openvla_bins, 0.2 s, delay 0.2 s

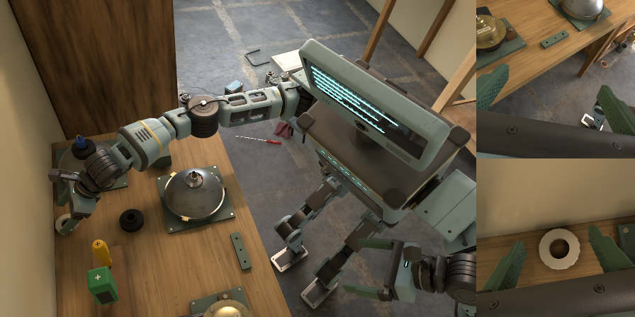R -472 155 984, -67 63 40, -37 -74 55, 77. L 262 233 800, -77 5 64, 47 -63 62, 110. Base. Camera 1807, 9 -62 -78

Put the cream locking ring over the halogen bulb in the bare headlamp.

127 135 135 128 128 128 178 128 128 128 128 128 128 255 128 128 128
